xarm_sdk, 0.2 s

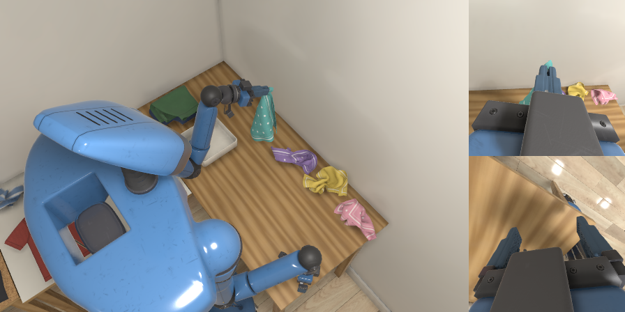R 351 -318 893, 0 -1 -100, -76 -65 0, 94. L 605 235 1244, 91 -20 -36, -22 -98 0, 2. Base. Camera -26 -515 2378, 28 44 -85, 80 -60 -5
right.set_servo_cartesian([350.7, -317.8, 892.6, 179.9, -0.4, -49.7])
right.set_gripper_position(850)
left.set_servo_cartesian([605.2, 234.5, 1244.0, -179.6, -69.1, -12.9])
left.set_gripper_position(20)
base.move(0.0, 0.0, 0.0)

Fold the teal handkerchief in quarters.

right.set_servo_cartesian([350.5, -317.6, 892.3, 179.9, -0.4, -49.7])
left.set_servo_cartesian([592.4, 198.8, 1258.2, -179.9, -71.6, -14.1])
left.set_gripper_position(26)
base.move(0.0, -0.1, 0.0)
